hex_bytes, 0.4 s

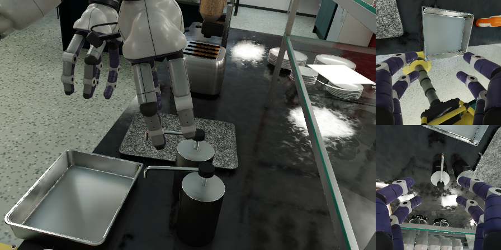R 1 324 560, 26 96 4, -11 -2 99, 114, tips 29 -76 234, 29 64 234, -29 64 234, -29 -64 234. L -242 424 833, -10 90 -43, -15 -44 -89, 119, tips 29 77 235, 29 -67 235, -29 -67 235, -29 66 235. Camera 1606, 6 53 85, 99 -11 0

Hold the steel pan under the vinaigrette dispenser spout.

472899AB17D36CC73A9AF8008BF8008007478018007478018008B88019E8714BED69B7F183B93E80074B8008008B58008008B5800800746800
